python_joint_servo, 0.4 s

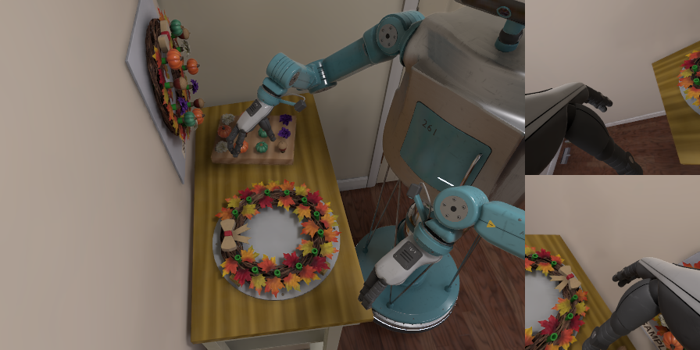R joints 18 42 2 129 35 -97 30, 442 -344 285, 7 2 -100, 99 -13 7, 96, tips 15 -12 123, 21 106 124, 4 106 125. L joints 112 45 -109 128 59 -74 90, 446 155 317, 0 0 -100, -100 0 0, 96, tips 15 12 123, 21 -106 124, 4 -106 125. Torso joints 404. Base. Camera 743 291 1046, -27 -55 -79, -83 55 -10
right.servo_j([0.322, 0.741, 0.036, 2.251, 0.614, -1.694, 0.527])
right.gripper.move(0.096)
right.move_thumb(0.015, -0.012, 0.123)
right.move_index(0.021, 0.106, 0.124)
right.move_middle(0.004, 0.106, 0.125)
left.servo_j([1.954, 0.783, -1.904, 2.229, 1.026, -1.292, 1.564])
left.gripper.move(0.096)
left.move_thumb(0.015, 0.012, 0.123)
left.move_index(0.021, -0.106, 0.124)
left.move_middle(0.004, -0.106, 0.125)
torso.move(0.404)
base.move(0.000, 0.000, 0.000)

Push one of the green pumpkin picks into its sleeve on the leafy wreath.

right.servo_j([0.206, 0.705, 0.176, 2.233, 0.582, -1.732, 0.461])
left.servo_j([1.953, 0.783, -1.905, 2.229, 1.025, -1.292, 1.565])
